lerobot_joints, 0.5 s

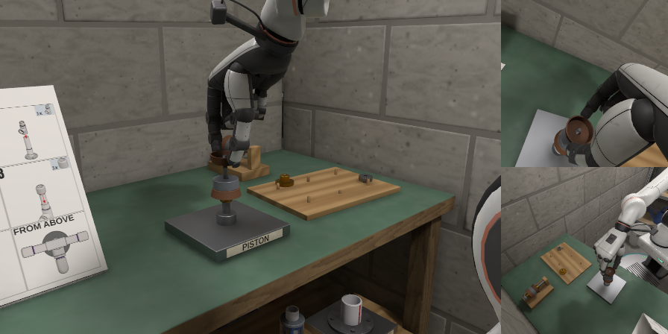R joints 0 0 119 18 32 -33, 604 77 913, -1 14 -99, 99 14 1, 29, tips 22 32 177, 21 100 178, 9 64 89, -14 61 80, -31 59 72. Torso joints 385. Base. Camera -91 280 1095, 90 -32 -28, -34 -94 -1
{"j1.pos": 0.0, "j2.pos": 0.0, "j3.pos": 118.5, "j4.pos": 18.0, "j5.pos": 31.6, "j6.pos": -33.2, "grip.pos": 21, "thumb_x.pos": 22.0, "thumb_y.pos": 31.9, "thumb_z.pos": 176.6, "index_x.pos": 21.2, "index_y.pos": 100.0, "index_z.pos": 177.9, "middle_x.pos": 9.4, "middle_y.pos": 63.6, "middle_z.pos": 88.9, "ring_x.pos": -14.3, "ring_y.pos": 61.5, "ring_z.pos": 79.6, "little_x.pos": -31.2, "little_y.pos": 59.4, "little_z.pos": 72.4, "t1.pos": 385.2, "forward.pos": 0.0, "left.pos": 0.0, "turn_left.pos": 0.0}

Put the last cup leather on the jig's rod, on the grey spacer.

{"j1.pos": 0.0, "j2.pos": 2.1, "j3.pos": 120.6, "j4.pos": 23.2, "j5.pos": 27.3, "j6.pos": -36.6, "grip.pos": 21, "thumb_x.pos": 22.1, "thumb_y.pos": 30.8, "thumb_z.pos": 176.7, "index_x.pos": 21.1, "index_y.pos": 100.9, "index_z.pos": 177.9, "middle_x.pos": 9.4, "middle_y.pos": 63.6, "middle_z.pos": 88.8, "ring_x.pos": -14.6, "ring_y.pos": 61.9, "ring_z.pos": 79.4, "little_x.pos": -30.4, "little_y.pos": 58.9, "little_z.pos": 72.7, "t1.pos": 385.2, "forward.pos": 0.0, "left.pos": 0.0, "turn_left.pos": 0.0}
